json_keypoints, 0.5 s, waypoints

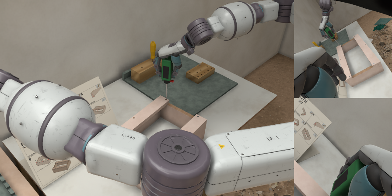R 718 -130 270, 2 1 -100, 99 11 2, 35, tips 17 30 153, 34 84 155, 9 87 154. L 747 475 406, 0 0 -100, 8 100 0, 51, tips 21 -22 153, 30 -93 155, 6 -93 155. Base. Camera 189 902 1078, 40 -66 -63, -85 -52 0
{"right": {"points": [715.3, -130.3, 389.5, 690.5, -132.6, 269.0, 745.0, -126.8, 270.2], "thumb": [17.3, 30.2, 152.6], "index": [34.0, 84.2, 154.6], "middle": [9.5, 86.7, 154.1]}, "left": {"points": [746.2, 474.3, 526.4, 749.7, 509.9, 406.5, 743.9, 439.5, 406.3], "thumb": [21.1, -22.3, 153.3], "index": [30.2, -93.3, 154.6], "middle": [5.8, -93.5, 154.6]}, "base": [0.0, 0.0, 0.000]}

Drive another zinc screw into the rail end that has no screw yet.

{"right": {"points": [715.6, -131.5, 375.5, 697.2, -133.0, 255.3, 737.3, -129.0, 255.9], "thumb": [26.0, 71.5, 138.1], "index": [30.8, 62.2, 147.8], "middle": [8.2, 65.3, 146.6]}, "left": {"points": [748.5, 473.7, 526.7, 751.9, 509.6, 406.8, 746.1, 438.8, 406.5], "thumb": [21.2, -22.3, 153.3], "index": [30.4, -93.3, 154.8], "middle": [5.3, -93.2, 154.6]}}
